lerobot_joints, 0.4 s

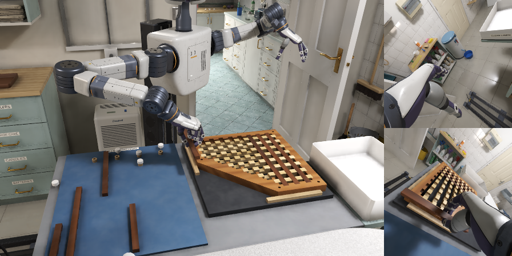R joints 82 110 -90 131 111 -46 -39, 350 -360 102, 7 5 -100, 66 74 8, 13, tips 15 33 124, 23 61 125, 6 61 124, -10 41 57, -21 40 52. L joints 105 71 -73 129 77 -100 70, 450 300 279, 1 0 -100, -96 -30 0, 96, tips 15 12 123, 21 -106 124, 4 -106 125, -13 -107 122, -28 -104 102. Torso joints 676. Base. Camera 921 -1163 700, -51 72 -48, 81 58 1
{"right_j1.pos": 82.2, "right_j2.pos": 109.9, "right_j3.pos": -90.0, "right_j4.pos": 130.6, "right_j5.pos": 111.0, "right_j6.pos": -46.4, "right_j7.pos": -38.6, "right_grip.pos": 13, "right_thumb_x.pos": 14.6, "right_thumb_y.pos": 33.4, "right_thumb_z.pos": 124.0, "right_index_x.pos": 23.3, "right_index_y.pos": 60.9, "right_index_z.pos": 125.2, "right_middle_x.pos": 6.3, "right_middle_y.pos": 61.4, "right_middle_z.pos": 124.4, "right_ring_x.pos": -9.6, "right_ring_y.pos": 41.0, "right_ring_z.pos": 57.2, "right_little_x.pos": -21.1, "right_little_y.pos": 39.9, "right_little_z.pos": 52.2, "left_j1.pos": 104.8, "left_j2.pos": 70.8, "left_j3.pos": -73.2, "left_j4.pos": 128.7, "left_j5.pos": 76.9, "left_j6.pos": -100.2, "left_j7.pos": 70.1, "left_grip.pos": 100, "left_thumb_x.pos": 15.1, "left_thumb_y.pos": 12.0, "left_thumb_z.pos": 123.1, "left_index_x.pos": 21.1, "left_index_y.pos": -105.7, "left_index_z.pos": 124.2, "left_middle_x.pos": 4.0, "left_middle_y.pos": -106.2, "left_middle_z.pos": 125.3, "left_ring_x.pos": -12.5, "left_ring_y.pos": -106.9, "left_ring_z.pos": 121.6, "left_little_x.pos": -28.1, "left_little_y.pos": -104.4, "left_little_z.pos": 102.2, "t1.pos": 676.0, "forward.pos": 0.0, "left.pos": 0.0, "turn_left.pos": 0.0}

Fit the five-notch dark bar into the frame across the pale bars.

{"right_j1.pos": 80.1, "right_j2.pos": 95.4, "right_j3.pos": -90.1, "right_j4.pos": 127.4, "right_j5.pos": 103.4, "right_j6.pos": -33.7, "right_j7.pos": -27.8, "right_grip.pos": 0, "right_thumb_x.pos": 16.7, "right_thumb_y.pos": 51.4, "right_thumb_z.pos": 117.7, "right_index_x.pos": 21.7, "right_index_y.pos": 50.4, "right_index_z.pos": 121.5, "right_middle_x.pos": 5.8, "right_middle_y.pos": 52.8, "right_middle_z.pos": 120.7, "right_ring_x.pos": -10.6, "right_ring_y.pos": 41.8, "right_ring_z.pos": 56.5, "right_little_x.pos": -21.1, "right_little_y.pos": 40.9, "right_little_z.pos": 51.3, "left_j1.pos": 104.8, "left_j2.pos": 70.8, "left_j3.pos": -73.2, "left_j4.pos": 128.6, "left_j5.pos": 76.9, "left_j6.pos": -100.2, "left_j7.pos": 70.1, "left_grip.pos": 100, "left_thumb_x.pos": 15.1, "left_thumb_y.pos": 12.0, "left_thumb_z.pos": 123.1, "left_index_x.pos": 21.1, "left_index_y.pos": -105.7, "left_index_z.pos": 124.2, "left_middle_x.pos": 4.0, "left_middle_y.pos": -106.2, "left_middle_z.pos": 125.3, "left_ring_x.pos": -12.5, "left_ring_y.pos": -106.9, "left_ring_z.pos": 121.6, "left_little_x.pos": -28.1, "left_little_y.pos": -104.4, "left_little_z.pos": 102.2, "t1.pos": 676.0, "forward.pos": -0.2, "left.pos": -0.2, "turn_left.pos": 0.0}
